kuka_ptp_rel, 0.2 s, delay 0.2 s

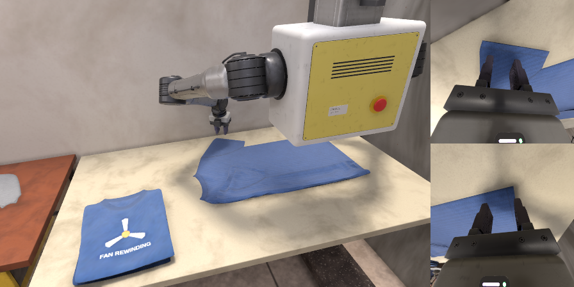R joints 80 47 -117 95 78 -57 -123, 496 -292 68, 0 0 -100, -7 -100 0, 43. L joints 72 33 -102 80 73 -55 21, 590 184 68, 17 -11 -98, -54 -84 0, 34. Torso joints 429. Base. Camera -626 453 688, 86 -16 -49, -22 -97 -6

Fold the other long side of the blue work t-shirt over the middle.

R: PTP_REL {A1 -0.08, A2 -0.11, A3 0.01, A4 -0.21, A5 0.17, A6 -0.05, A7 -0.22}
